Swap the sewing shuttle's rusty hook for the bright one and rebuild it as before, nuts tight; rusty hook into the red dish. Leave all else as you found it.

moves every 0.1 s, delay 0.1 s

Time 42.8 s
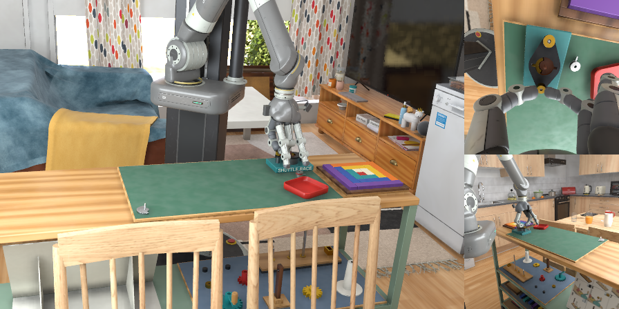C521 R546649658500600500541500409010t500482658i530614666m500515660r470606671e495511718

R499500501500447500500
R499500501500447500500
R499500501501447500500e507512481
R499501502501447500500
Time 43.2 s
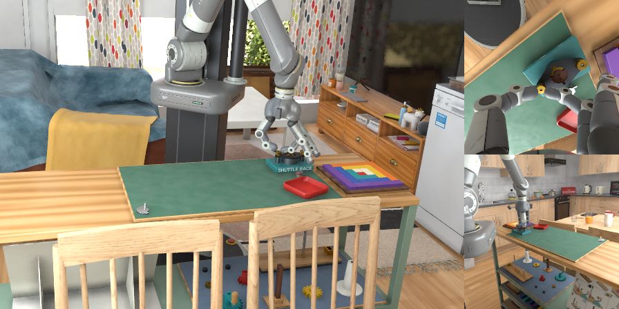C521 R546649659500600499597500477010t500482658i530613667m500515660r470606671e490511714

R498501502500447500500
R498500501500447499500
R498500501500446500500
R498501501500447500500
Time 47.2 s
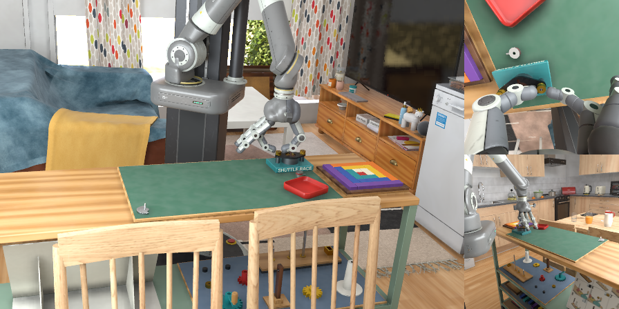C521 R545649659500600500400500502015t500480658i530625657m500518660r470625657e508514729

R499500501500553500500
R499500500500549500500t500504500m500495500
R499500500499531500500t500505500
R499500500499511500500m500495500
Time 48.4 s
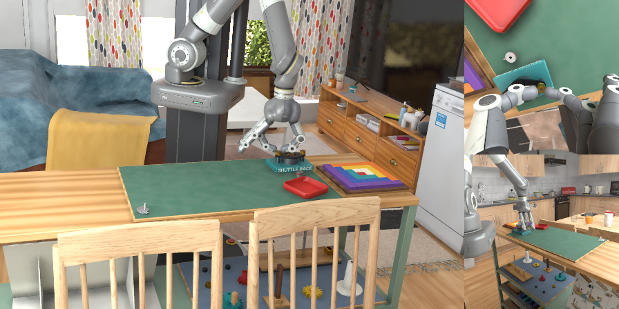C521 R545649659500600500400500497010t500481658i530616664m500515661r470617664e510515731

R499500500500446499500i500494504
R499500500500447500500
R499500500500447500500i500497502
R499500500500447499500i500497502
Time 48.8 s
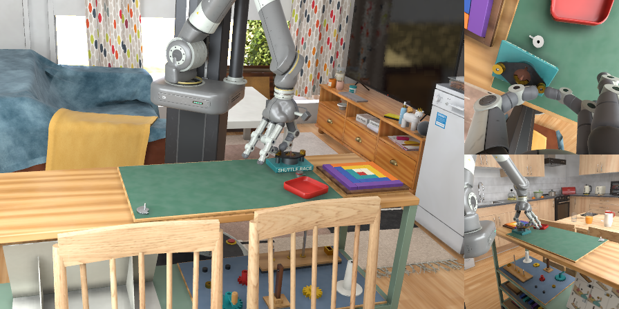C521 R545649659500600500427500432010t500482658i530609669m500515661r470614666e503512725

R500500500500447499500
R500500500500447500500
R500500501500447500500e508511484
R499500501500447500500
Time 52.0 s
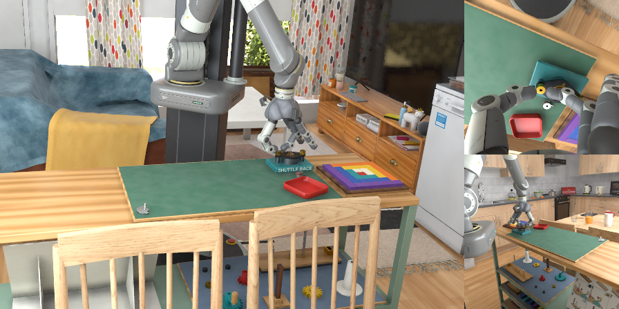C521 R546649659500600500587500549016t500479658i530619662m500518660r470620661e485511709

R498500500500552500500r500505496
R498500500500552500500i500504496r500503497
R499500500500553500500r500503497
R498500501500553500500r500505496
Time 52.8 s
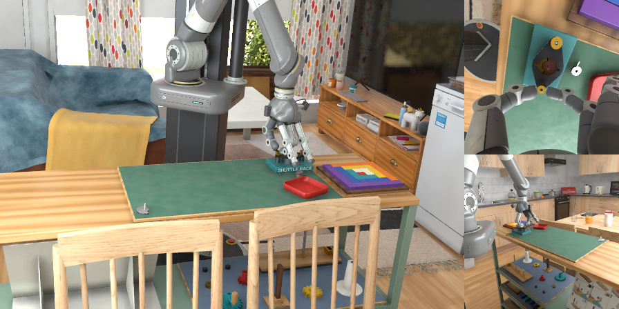C521 R546649658500600500543500410015t500480658i530621660m500518660r470624657e494511717

R498500501500553500500
R498501500500553499500
R498501500500553500500
R498500501500553500500
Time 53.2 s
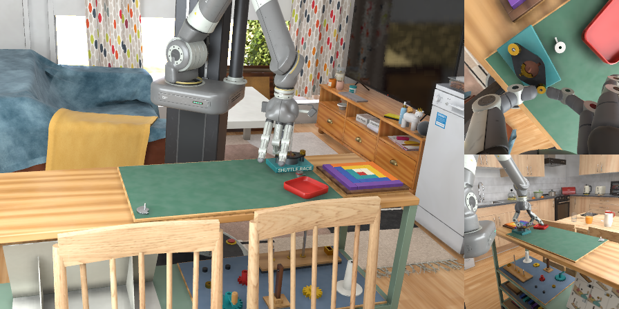C521 R546649658500600500474500403015t500480658i530622660m500518660r470625657e499511722

R499500501500552500500
R498501501500552500500e534517507
R498501501500553500500
R499500501500553500500
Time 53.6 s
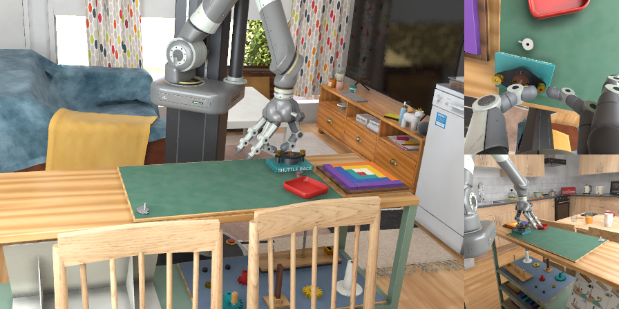C521 R545649659500600500407500462015t500480658i530622660m500518660r470625657e505513726

R499500501499553500500
R498500501499553500500
R499500501500552500500
R499500500500549500500t500504500i500503497m500495500
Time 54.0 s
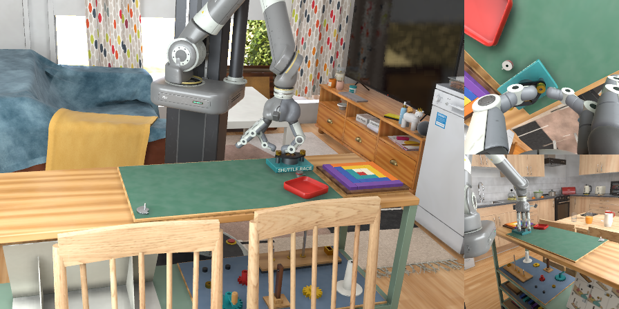C521 R545649659500600500409500542015t500480658i530622660m500518660r470625657e512515732

R499501500500531500500t500505500
R498500501500511500500m500495500
R497500500t500500499m500499499
R497501500500496500500t500502498i500502498m500496498r500497502
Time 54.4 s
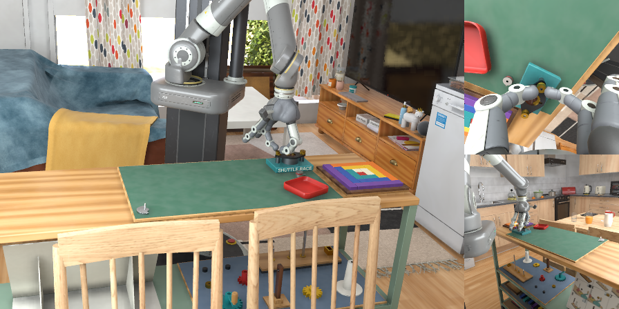C521 R546649659501600500432500573010t500482659i530621660m500515661r470625657e516518736

R497501500500477500500i500499501m500496497r500493506
R498500500500457500500i500497503r500493506
R498500499500448500500i500496503r500493505
R498500499499447500500i500496503r500492506
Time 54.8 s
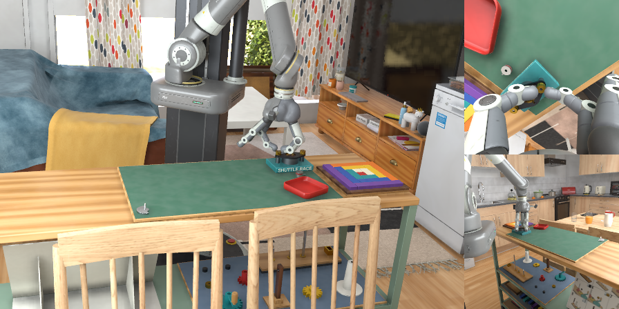C521 R545649659500600501407500537010t500481658i530618663m500515660r470619662e513516733

R498500499499447500500i500497502r500492506
R498500499500446500500i500495503e504508483
R499500499500447500500i500495503r500493504
R499500499500447499500i500495503r500494504
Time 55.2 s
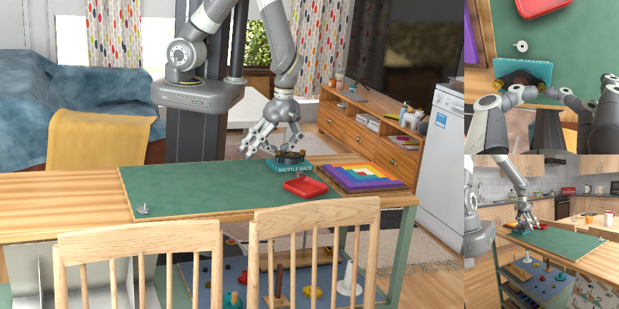C521 R545649659500600500410500457010t500482658i530613667m500515660r470611668e506513728

R499500500500447499500i500494504
R500500500500447500500
R500500500500447500500
R500500500500447500500
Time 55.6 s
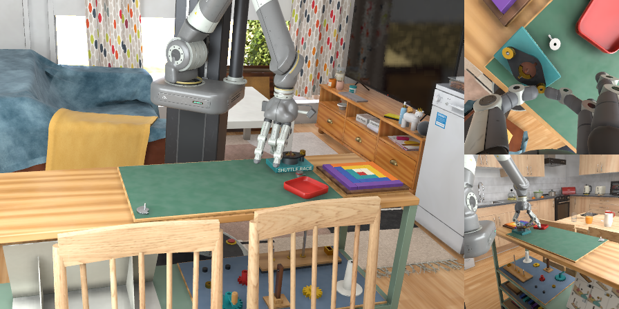C521 R545649659500600500470500405010t500482658i530607670m500515660r470606671e500511722

R499500501500447500500
R499500501500447500500e508511483
R499500501500447500500
R499500501500447500500
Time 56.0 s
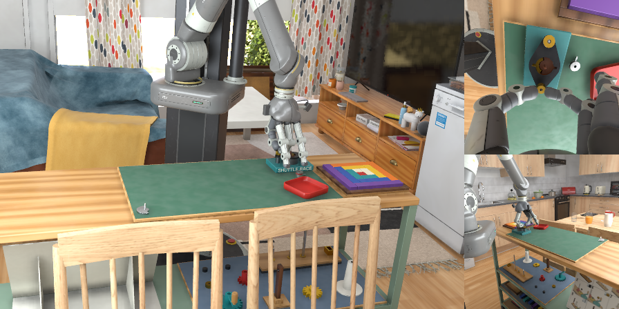C521 R546649659500600500540500409010t500482658i530606671m500515660r470605671e495510718

R499500501501447500500
R499500501501447500500
R498501501500447500500
R498501501500447500500
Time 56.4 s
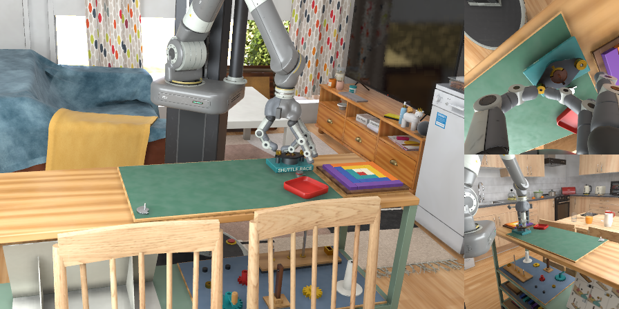C521 R546649659500600500595500467010t500482658i530606671m500515660r470605671e490510713

R498500501500447500500e507513481
R498500501500447500500
R499500501500447500500
R498500501500446500500
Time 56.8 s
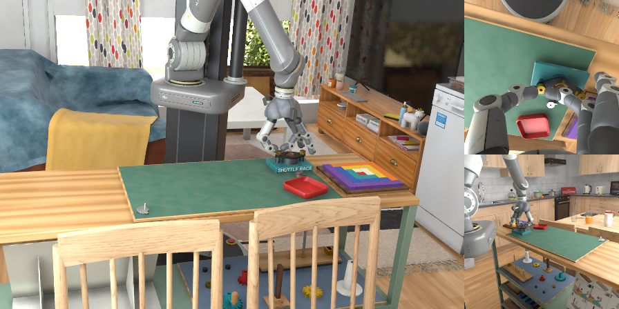C521 R546649659500600500583501556010t500482658i530606671m500515660r470605671e485511710

R498501500501447499500
R498501501501447499500
R498500501500447500500e507514480
R498500501500451500500
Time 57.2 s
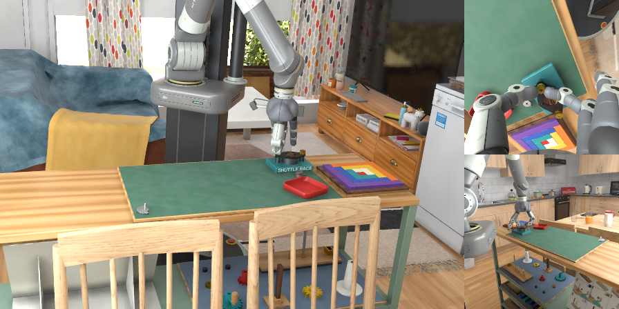C521 R546649659500600500525500597010t500482658i530606671m500515660r470605671e480512705

R499500501500470500500
R499500500500490499500
R499500501
hold
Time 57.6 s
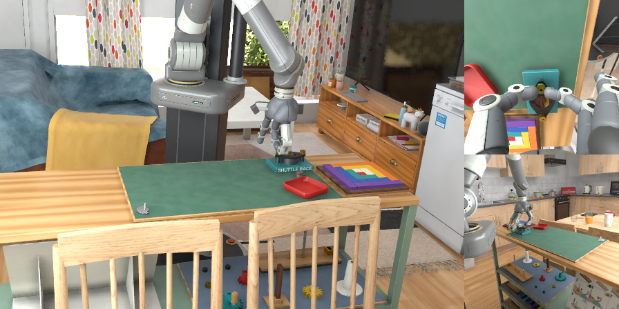C521 R545649659500600500478500597010t500481658i530606671m500515660r470605671e478512703

hold
R499497500
R498493501
R498488501500502500500
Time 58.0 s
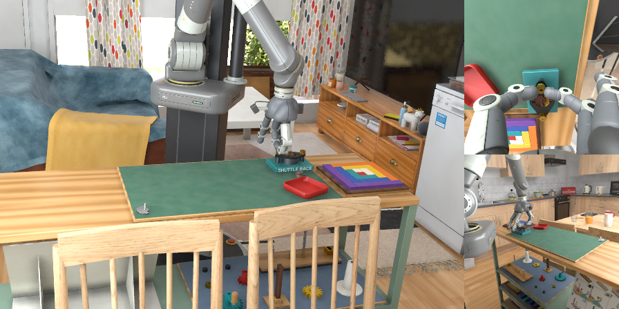C521 R545648659500600500478500598010t500481658i530606671m500515660r470605671e478512703

R497485500500506500500
R495486499500516500500
R492490499501528500500
R490495499501539500500
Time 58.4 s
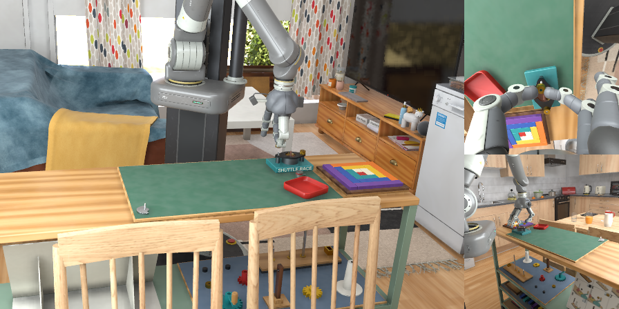C521 R544642659500600500496500600010t500481658i530606671m500515660r470605671e476510707

R488499498501546500500
R487500498500548500500
R487500497500549499500
R488500498500549499500
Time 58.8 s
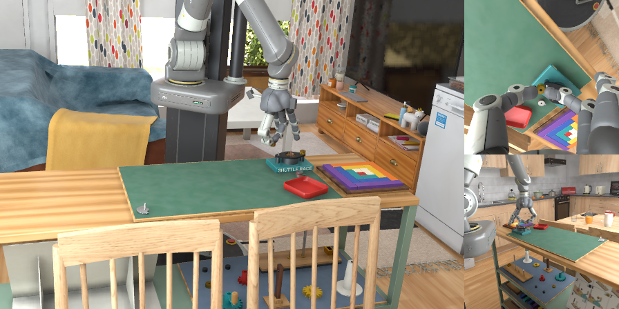C521 R540642657500600500562499578010t500481658i530606671m500515660r470605671e477508711

R487501498501548500500
R487502498501549500500e520507496
R487505498500549499500
R488512498500549499500
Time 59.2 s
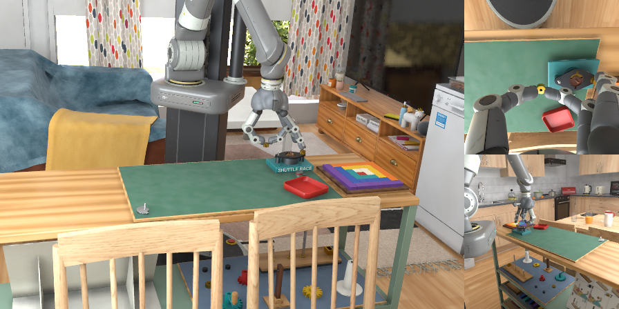C521 R535642656501600501597499523010t500481658i530606671m500515660r470605671e479507714

R487519498500549499500
R488524498500545500500
R490526498500539500500
R492524499499529500500
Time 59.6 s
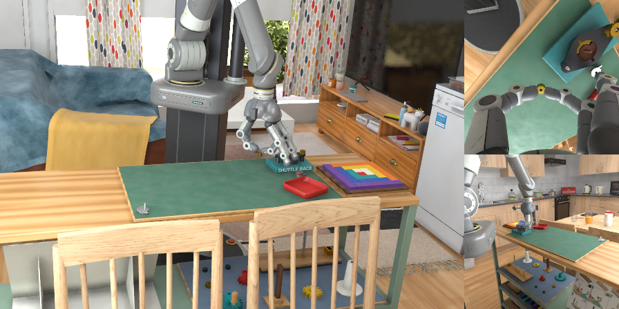C521 R531649655502600499588498452010t500481658i530606671m500515660r470605671e482508713

R494520500499518500500t500503498m500497499
R497515501500509499500
R498512500
R498509500
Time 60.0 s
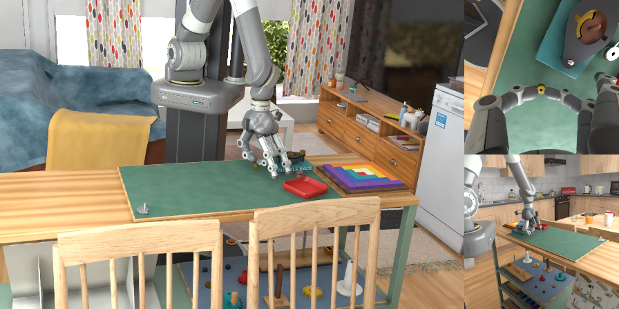C521 R529659654502600498568498427010t500482658i530606671m500515660r470605671e487511710

R498505501
hold
hold
R499501500500501500500t500502499m500497499
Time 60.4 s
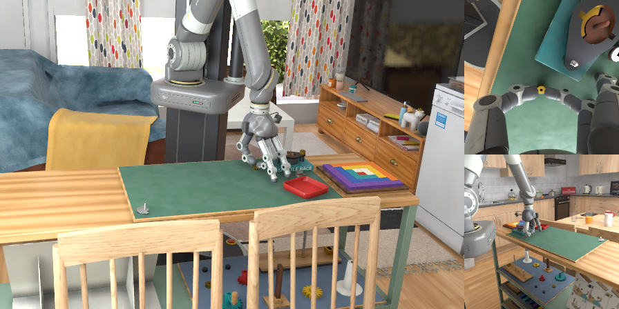C521 R529661654502600498568498427010t500482658i530606671m500515660r470605671e488512708

Rt500501500m500499500
Rt500499500m500501500
Rt500498500m500503500
Rt500496500m500504500
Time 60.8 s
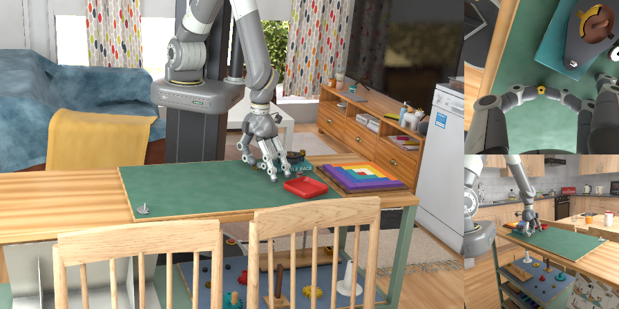C521 R529661654502600498567498426010t500482658i530606671m500515660r470605671e488512708

Rt500497500m500503500
hold
hold
hold
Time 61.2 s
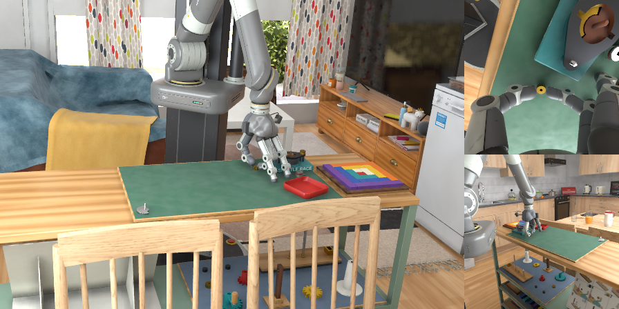C521 R529661654502600498568498426017t500479658i530606671m500518660r470605671e488512708

hold
R498499500
R498497500
R499494501i500505497m500501500r500505497
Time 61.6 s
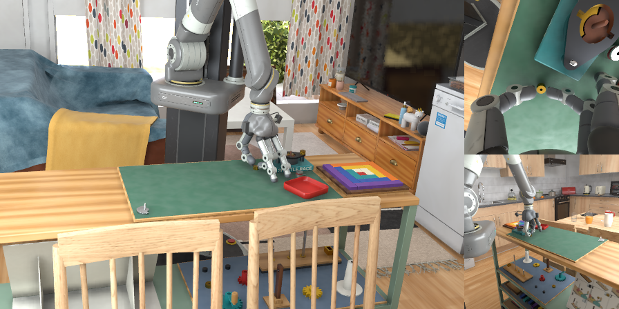C521 R529660654502600498568498426017t500478658i530606671m500519660r470605671e488512708

R501489501500505500500i500512492r500512492
R503483502500512500500i500514490r500515490
R509477504500524500500i500512490r500513490
R514473505500535500500i500508493r500508493
